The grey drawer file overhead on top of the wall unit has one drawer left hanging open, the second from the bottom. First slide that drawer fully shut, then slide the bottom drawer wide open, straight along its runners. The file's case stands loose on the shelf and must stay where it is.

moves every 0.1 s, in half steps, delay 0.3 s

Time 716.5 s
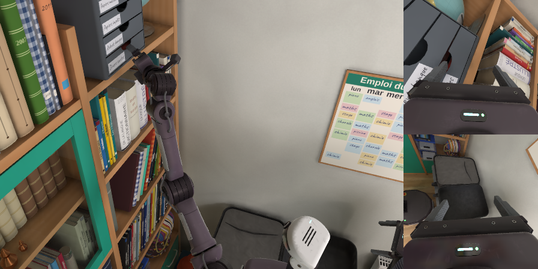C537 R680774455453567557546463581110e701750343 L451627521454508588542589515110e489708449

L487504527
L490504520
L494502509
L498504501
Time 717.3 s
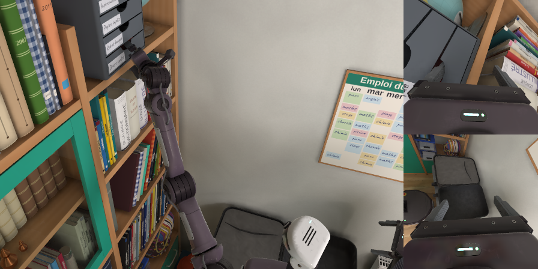C537 R680774455453567557546463581110e701750343 L447628531454507588542590515110e490705448

L513508493502500499500
L515506494503500500500
L520506493
L529506492503500500500
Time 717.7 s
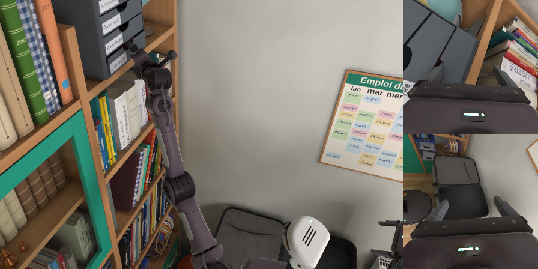C537 R680774455453567557546463581110e701750343 L449628530454507589541590514110e490707449

L538506487504500502500
L547506486504500502500
L551504485504500502500
L553504484504502502500
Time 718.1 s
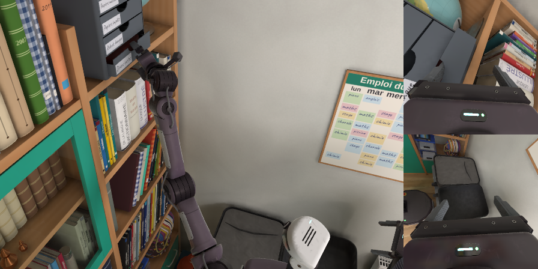C537 R680774455453567557546463581110e701750343 L455628529455504589539591516110e490711452

L553504484504502502500
L553504484502500503500
L553504484502500503500
L555502484505502504500
